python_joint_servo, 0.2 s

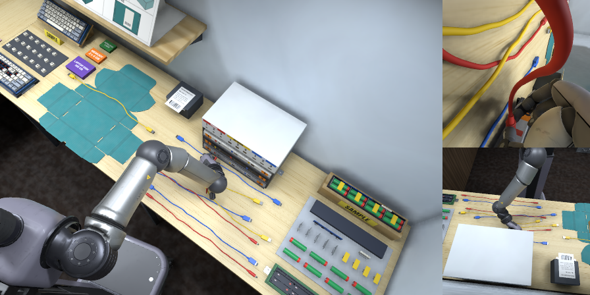R joints 90 -2 -37 81 -45 72 -21, 562 -272 19, 68 -18 -71, 25 97 0, 3, tips 13 26 91, 16 45 92, 5 38 52, -9 36 47. Torso joints 833. Base. Camera 81 -431 1130, 44 12 -89, 36 -93 5
arm.servo_j([1.564, -0.032, -0.646, 1.421, -0.785, 1.265, -0.370])
arm.gripper.move(0.003)
arm.move_thumb(0.013, 0.026, 0.091)
arm.move_index(0.016, 0.045, 0.092)
arm.move_middle(0.005, 0.038, 0.052)
arm.move_ring(-0.009, 0.036, 0.047)
torso.move(0.833)
base.move(0.000, 0.000, 0.000)

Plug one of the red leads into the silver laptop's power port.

arm.servo_j([1.573, -0.033, -0.650, 1.419, -0.791, 1.262, -0.360])
arm.gripper.move(0.000)
arm.move_thumb(0.015, 0.036, 0.086)
arm.move_index(0.018, 0.034, 0.084)
arm.move_middle(0.005, 0.038, 0.053)
